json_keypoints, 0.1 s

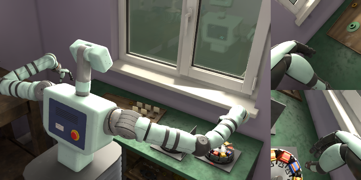R 562 -497 894, 6 3 -100, 73 68 6, 17, tips 13 24 104, 20 54 105, 5 54 105. L 357 457 970, 0 0 -100, -100 0 0, 81, tips 13 10 103, 18 -89 104, 3 -90 105. Base. Camera -662 -787 1782, 72 50 -49, 58 -82 1
{"right": {"points": [555.5, -500.0, 1013.3, 548.7, -509.3, 892.4, 576.1, -483.9, 894.7], "thumb": [12.5, 24.2, 104.3], "index": [20.1, 54.4, 105.5], "middle": [5.0, 54.1, 104.9]}, "left": {"points": [357.1, 456.7, 1089.9, 306.3, 456.9, 970.1, 406.9, 456.9, 969.8], "thumb": [12.7, 10.3, 103.3], "index": [17.8, -89.0, 104.3], "middle": [3.5, -89.5, 105.3]}, "base": [0.0, 0.0, 0.000]}

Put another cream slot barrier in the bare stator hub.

{"right": {"points": [564.7, -452.3, 1033.0, 556.1, -461.7, 912.2, 585.4, -437.6, 914.2], "thumb": [12.7, 23.8, 104.3], "index": [20.1, 54.2, 105.5], "middle": [5.0, 54.2, 104.9]}, "left": {"points": [357.1, 457.1, 1089.9, 306.4, 457.1, 970.1, 407.0, 457.1, 969.7]}, "base": [0.0, -0.2, 0.000]}
